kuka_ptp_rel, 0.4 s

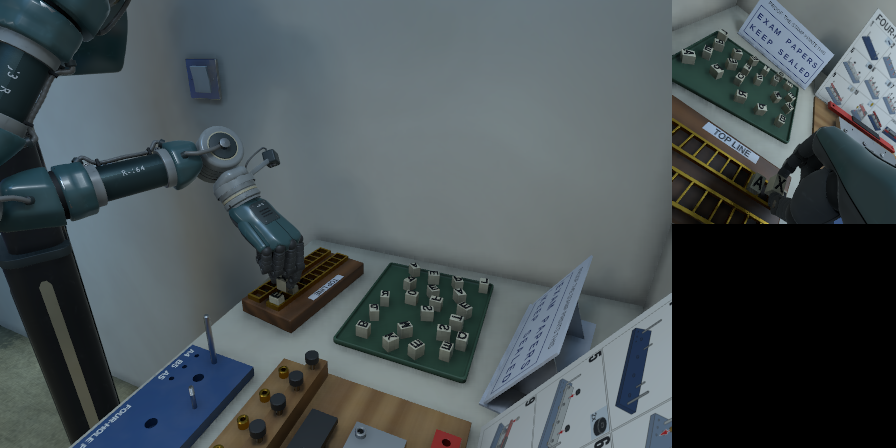R joints -42 12 3 135 -25 -83 77, 222 -301 69, 0 0 -100, 35 -94 0, 6, tips 15 32 124, 16 62 125, 6 44 63, -10 42 56, -22 41 51. Torso joints 831. Base. Camera -39 -849 439, 51 76 -41, 82 -57 -2

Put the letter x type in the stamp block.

PTP_REL {A1 0.21, A2 -0.76, A3 -0.37, A4 -0.96, A5 -0.89, A6 0.41, A7 0.73}
GRIP(0.0)
